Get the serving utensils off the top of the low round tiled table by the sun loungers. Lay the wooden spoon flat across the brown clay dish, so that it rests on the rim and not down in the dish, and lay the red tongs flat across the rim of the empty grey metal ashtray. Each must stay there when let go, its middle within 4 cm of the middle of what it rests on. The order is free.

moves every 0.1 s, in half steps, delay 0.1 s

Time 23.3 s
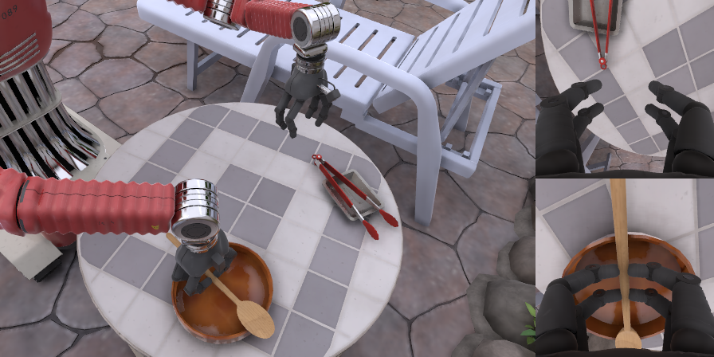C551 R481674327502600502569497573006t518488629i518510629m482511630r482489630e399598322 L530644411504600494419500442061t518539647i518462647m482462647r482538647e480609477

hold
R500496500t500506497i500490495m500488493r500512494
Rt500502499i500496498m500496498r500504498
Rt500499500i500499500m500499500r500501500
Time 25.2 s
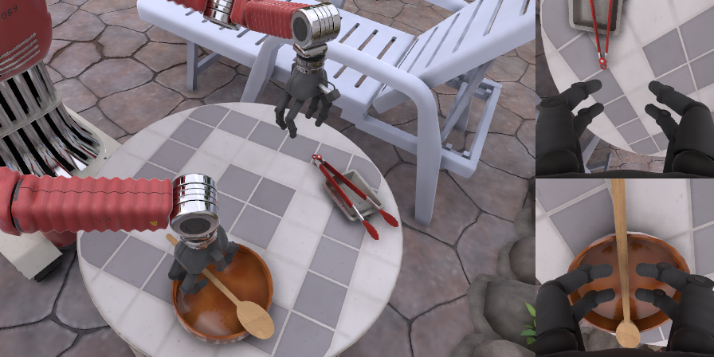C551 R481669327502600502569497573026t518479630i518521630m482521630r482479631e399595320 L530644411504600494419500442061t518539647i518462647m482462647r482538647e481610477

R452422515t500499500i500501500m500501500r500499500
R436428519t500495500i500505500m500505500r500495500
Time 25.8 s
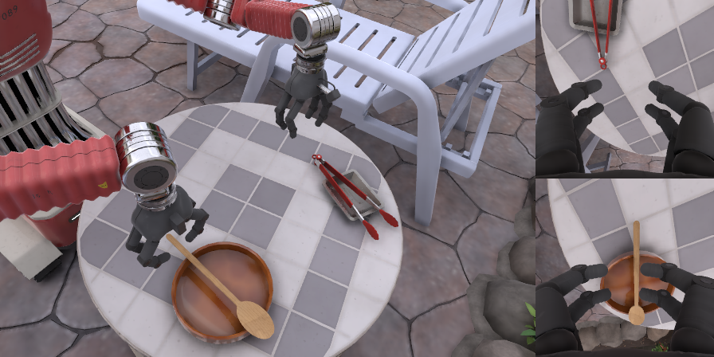C551 R465649331503600501569497573040t518472631i518528630m482528630r482472631e386585303 L530644411504600494419500442061t518539647i518462647m482462647r482538647e481610477

R467476509
R485490506t500500499
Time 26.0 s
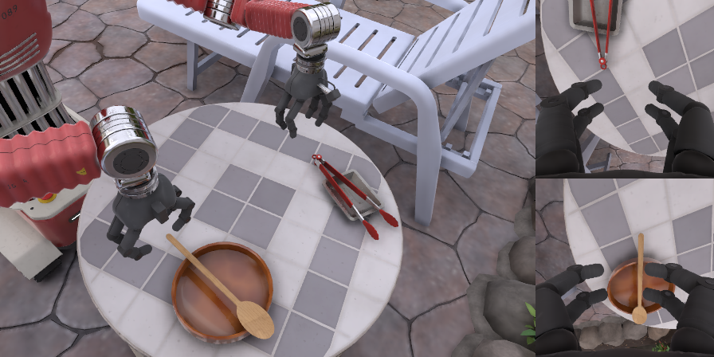C551 R459645333502600501569498573048t518468631i518531630m482531630r482469631e382582300 L530644411504600494419500442061t518539647i518462647m482462647r482538647e480609477

hold
hold
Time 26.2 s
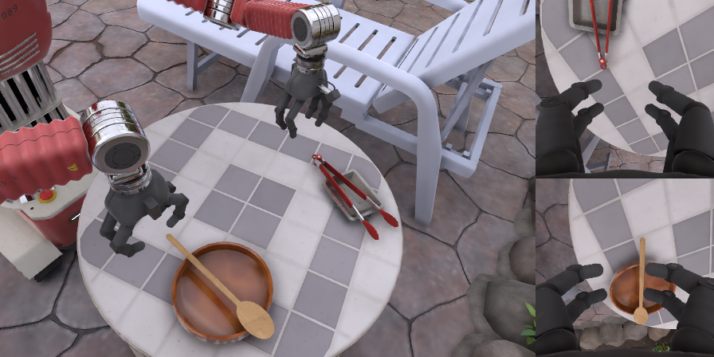C551 R457644333502600501569498573048t518468631i518532630m482532630r482468631e381582299 L530644411504600494419500442061t518539647i518462647m482462647r482538647e480609477

hold
hold
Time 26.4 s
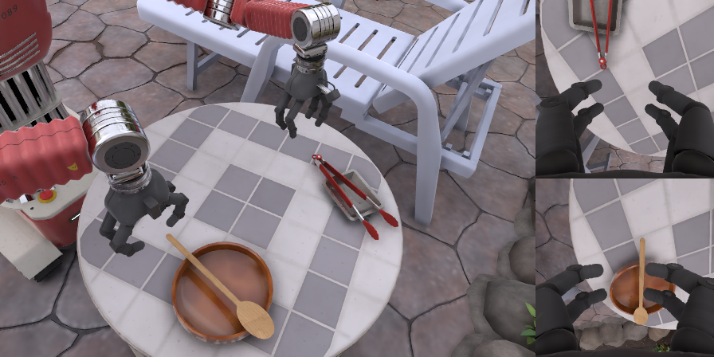C551 R457644333502600501569498573048t518468630i518532630m482532630r482468631e381582299 L530644411504600494419500442061t518539647i518462647m482462647r482538647e480609477

hold
hold
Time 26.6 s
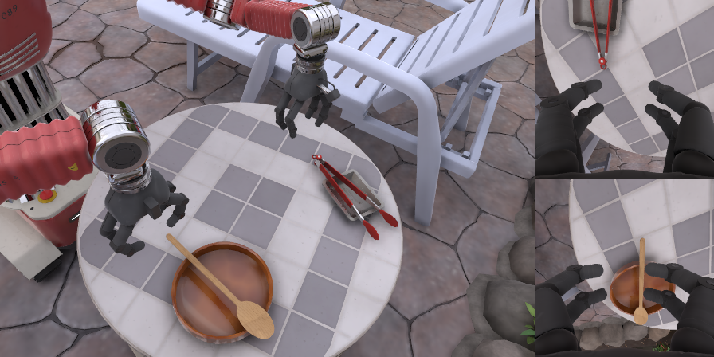C551 R457644333502600501569498573048t518468630i518532630m482532630r482468631e381582299 L530644411504600494419500442061t518539647i518462647m482462647r482538647e480609477

hold
hold
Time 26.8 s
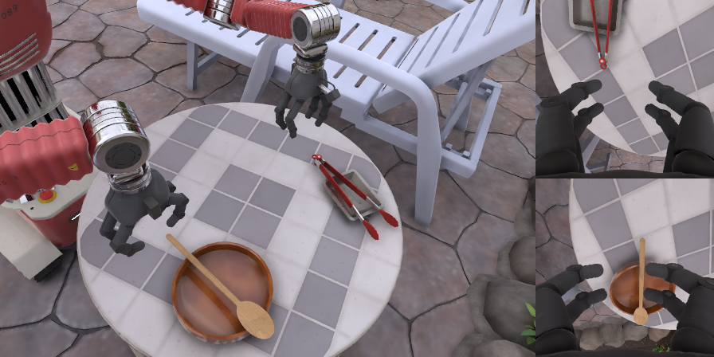C551 R457644333502600501569498573048t518468630i518532630m482532630r482468631e381582299 L530644411504600494419500442061t518539647i518462647m482462647r482538647e480609477

hold
hold
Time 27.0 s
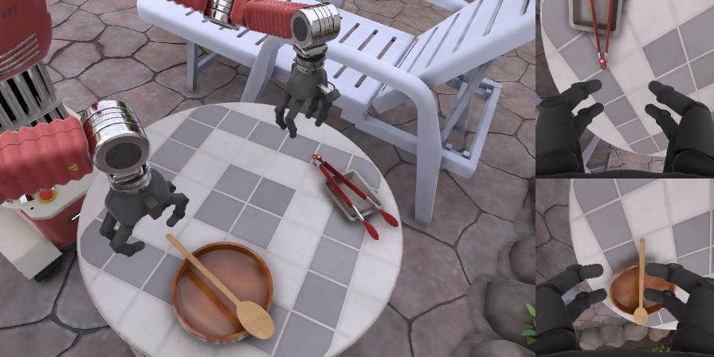C551 R457644333502600501569498573048t518468630i518532630m482532630r482468631e381582299 L530644411504600494419500442061t518539647i518462647m482462647r482538647e480609477

done
